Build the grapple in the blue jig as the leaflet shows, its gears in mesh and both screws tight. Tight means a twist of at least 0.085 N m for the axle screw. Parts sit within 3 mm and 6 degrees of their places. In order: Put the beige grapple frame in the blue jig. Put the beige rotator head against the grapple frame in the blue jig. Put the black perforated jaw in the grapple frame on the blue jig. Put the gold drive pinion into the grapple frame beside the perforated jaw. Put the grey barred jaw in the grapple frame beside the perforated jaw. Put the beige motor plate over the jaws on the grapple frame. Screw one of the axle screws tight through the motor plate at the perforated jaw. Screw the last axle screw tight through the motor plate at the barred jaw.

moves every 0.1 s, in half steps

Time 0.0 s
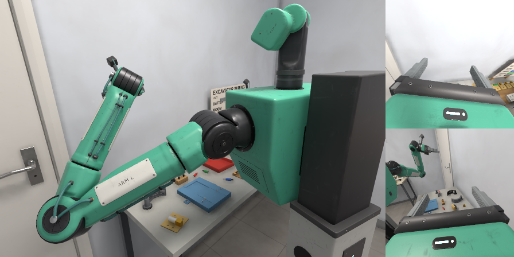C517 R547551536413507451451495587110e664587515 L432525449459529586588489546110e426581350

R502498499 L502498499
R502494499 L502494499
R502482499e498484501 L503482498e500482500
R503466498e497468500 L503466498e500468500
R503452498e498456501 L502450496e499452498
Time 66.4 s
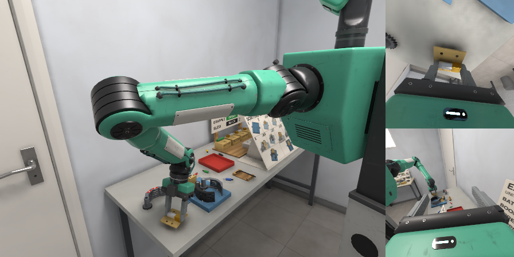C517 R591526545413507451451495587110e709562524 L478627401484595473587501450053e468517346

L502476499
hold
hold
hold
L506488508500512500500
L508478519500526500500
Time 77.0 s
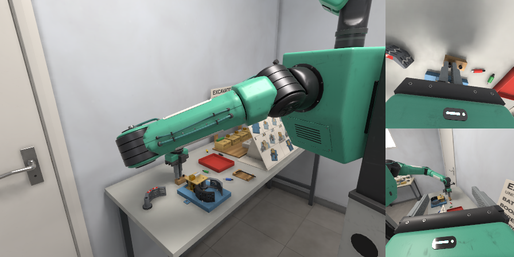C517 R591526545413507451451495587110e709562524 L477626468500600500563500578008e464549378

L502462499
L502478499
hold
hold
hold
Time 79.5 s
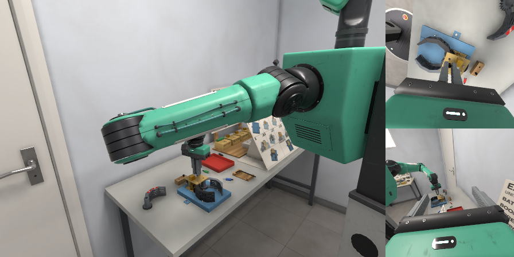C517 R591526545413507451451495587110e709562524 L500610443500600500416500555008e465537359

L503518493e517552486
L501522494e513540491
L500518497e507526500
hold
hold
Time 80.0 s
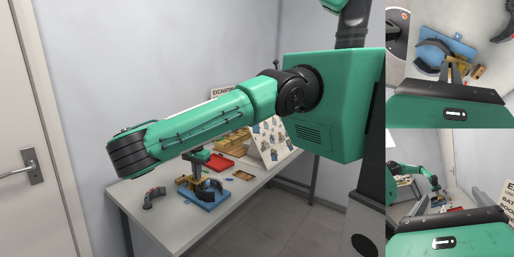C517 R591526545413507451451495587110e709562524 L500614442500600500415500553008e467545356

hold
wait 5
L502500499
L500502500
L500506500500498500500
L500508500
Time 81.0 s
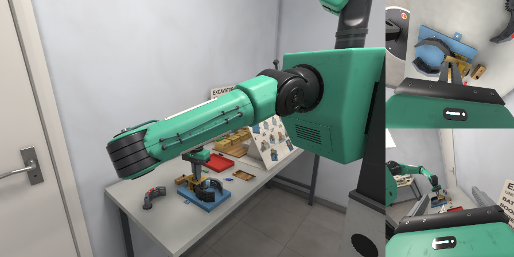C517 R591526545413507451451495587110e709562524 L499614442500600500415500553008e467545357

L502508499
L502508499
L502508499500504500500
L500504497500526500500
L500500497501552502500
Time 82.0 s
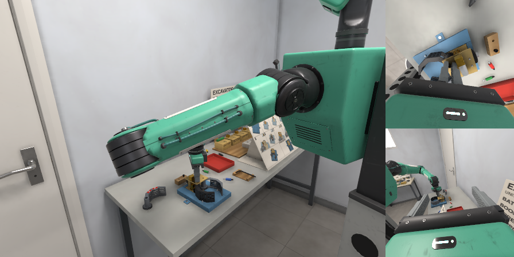C517 R591526545413507451451495587110e709562524 L499617442500600499495501600008e467545358

L500500500503614500500
L500500500503614500500
L502500499504614502500
L502500499504614502500
L502500499503614500500
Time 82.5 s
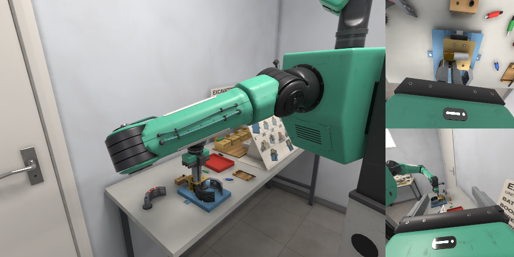C517 R591526545413507451451495587110e709562524 L499617443500600500583500556008e466543358

L502500499501614502500
L502500499501614502500
L502500499501614502500
L502498499503616500500
L502500499503616500500
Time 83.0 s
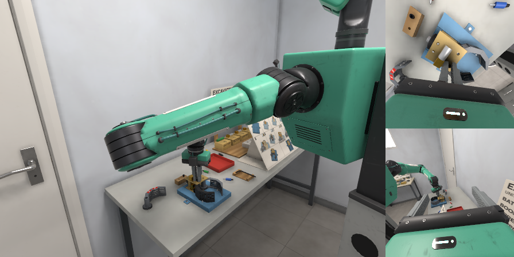C517 R591526545413507451451495587110e709562524 L500617443500600500590500456008e466541359

L502500499501614502500
L502500499501614502500
L502500499501614502500
L502498499503614500500
L502498499503614500500
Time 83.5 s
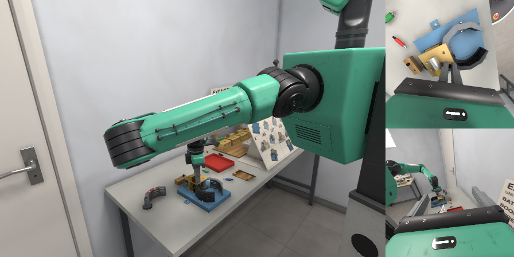C517 R591526545413507451451495587110e709562524 L500617442500600500519500402008e465540360

L500498497501614502500
L500498497501614502500
L500500497501616502500
L500500497501610502500
L502498499501594502500
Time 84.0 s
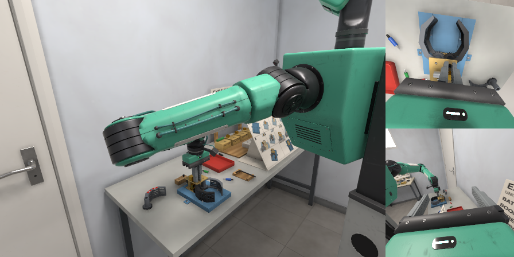C517 R591526545413507451451495587110e709562524 L500617442500600500419500441008e465539360

L502498499501574502500
L502498499502548499500
L502498499500526500500
L502498499500512500500
hold
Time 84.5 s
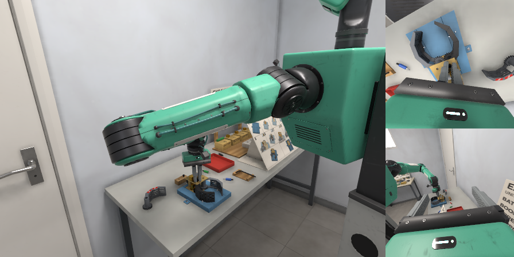C517 R591526545413507451451495587110e709562524 L500617442500600500403500477008e465539360

hold
L500498500500500500514
L502498499500500500505
L500500497500494500500
L500500497500474500500
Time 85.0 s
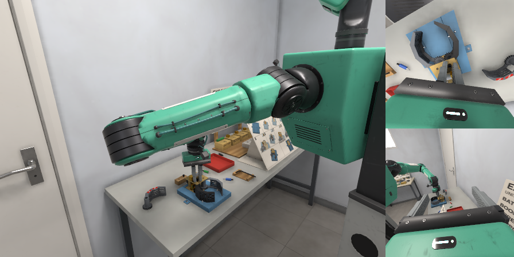C517 R591526545413507451451495587110e709562524 L500617442500600500403500476013e465539360

L502498499500448500500
L502498499500418500500
L502498499500398500500
L502498499499388498500
L502498499499386498500
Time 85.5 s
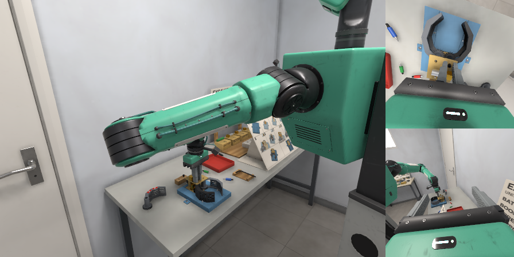C517 R591526545413507451451495587110e709562524 L500617442500600500445500417013e465539360

L502498499499386498500e500500503
L502498499499384498500
L500498500498386501500
L502500499497386500500
L502498499499386498500
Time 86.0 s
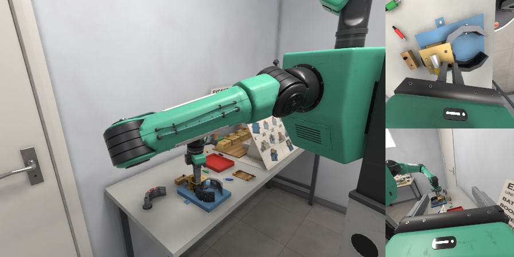C517 R591526545413507451451495587110e709562524 L499617442500600500543500410013e465540360

L500498497500386500500
L500498497500386500500
L502498499499384498500
L502498499499384498500
L502500499497384500500
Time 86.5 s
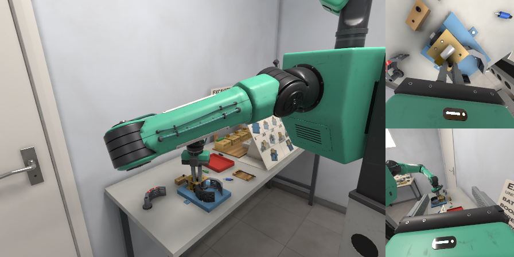C517 R591526545413507451451495587110e709562524 L499617442500600500598500481013e466541359

L502500499497384500500
L502498499500386500500
L502498499500386500500
L502498499497386500500
L502498499497386500500
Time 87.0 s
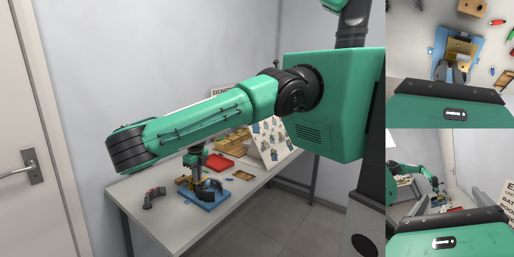C517 R591526545413507451451495587110e709562524 L499617442500600500567500574013e467544358

L502498499499384498500e501506502
L502498499499384498500
L502498499499386498500
L500498497497386500500
L502498499498390501500
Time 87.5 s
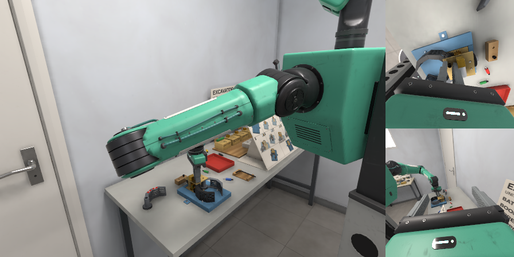C517 R591526545413507451451495587110e709562524 L499617442500600500459500591013e467545357

L502500499498406501500
L502500499500428500500
L500498497500454500500
L500498500500474500487
L502498499
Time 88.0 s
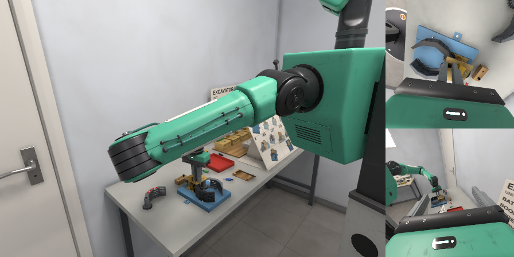C517 R591526545413507451451495587110e709562524 L500617442500600500416500554009e468547357

hold
L500500500500500500500
L500498500500504500500
L502498499500526500500
L502500499500552500500
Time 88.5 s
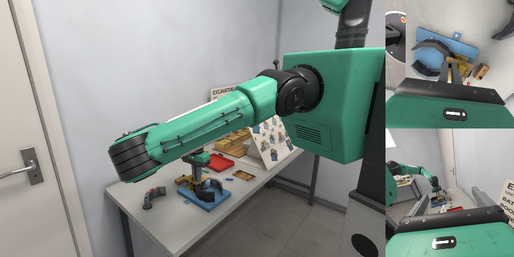C517 R591526545413507451451495587110e709562524 L500617442500600499422500563009e468547357

L502500499503580500500
L502500499503602500500
L502500499501612502500
L502500499501614502500
L502500499503614500500
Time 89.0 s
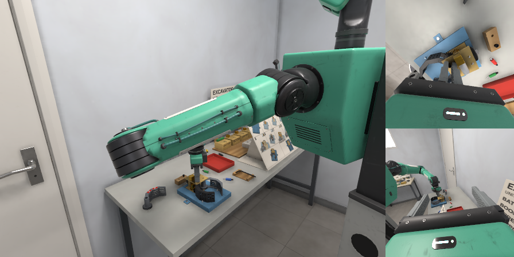C517 R591526545413507451451495587110e709562524 L499617443500600499495500600009e467545358

L502500499503614500500
L500500497501614502500
L500500497501614502500
L500500497503614500500
L500500497503614500500
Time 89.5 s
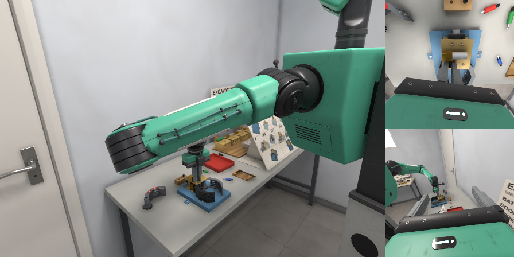C517 R591526545413507451451495587110e709562524 L499617443500600500589500546009e466543358

L500500497501614502500
L502498499501614502500
L502498499501616502500
L500500497503614500500
L500500497503616500500
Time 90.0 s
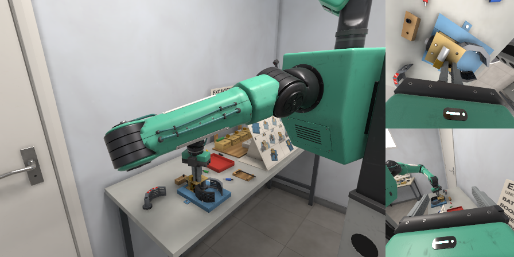C517 R591526545413507451451495587110e709562524 L500617443500600500590500457009e466541359

L500500497501616502500
L499500498501614502500
L499498498501614502500
L499498498501614502500
L500500500501614502500
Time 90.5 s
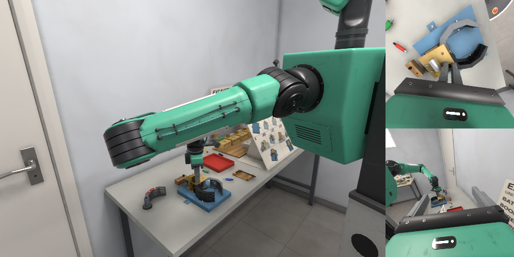C517 R591526545413507451451495587110e709562524 L500617442500600500498500400009e465540359

L500500500501614502500
L500498500503614500500
L500498500503616500500
L500498500503610500500
L500498500503594500500
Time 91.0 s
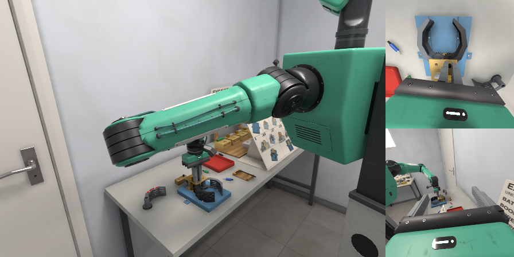C517 R591526545413507451451495587110e709562524 L500617442500600499414500448009e465539360

L500498500503572500500
L500500500501548502500
L500498500501526502500
L500498500501512502500
hold
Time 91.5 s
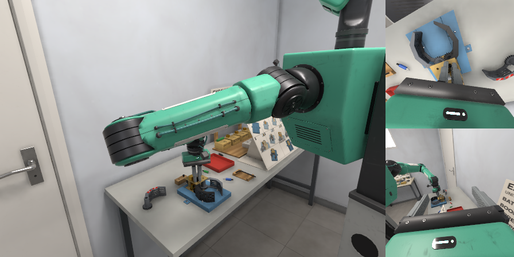C517 R591526545413507451451495587110e709562524 L499617442500600499402500478009e465539360

hold
L500498500500498500514
L500498500500498500505
L502500499500494500500
L503500498501474502500
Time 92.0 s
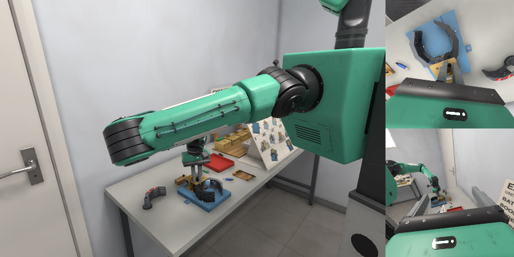C517 R591526545413507451451495587110e709562524 L499617443500600499403500476014e465539360

L503498498500448500500
L502498499500420500500e498498501
L502498499500398500500
L502498499500386500500
L502498499499386498500
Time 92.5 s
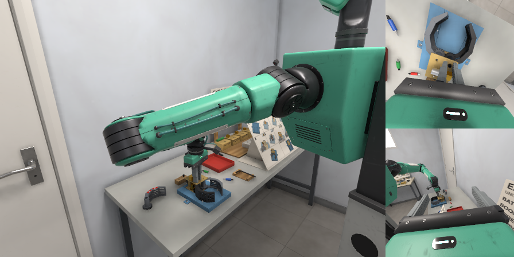C517 R591526545413507451451495587110e709562524 L499617442500600500453500412014e465539360

L502498499499386498500
L502500499499384498500
L500500497499384498500
L500498497499386498500
L502498499498388501500
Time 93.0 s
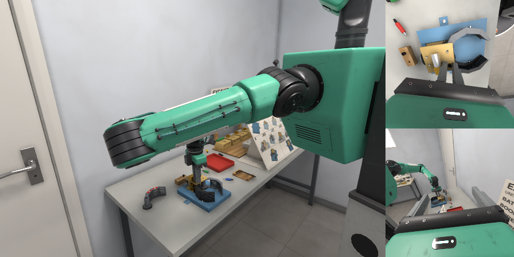C517 R591526545413507451451495587110e709562524 L499617442500600500552500415014e465540359

L502498499498386501500
L502498499499386498500
L502498499499384498500
L502498499500386500500
L502500499498386501500
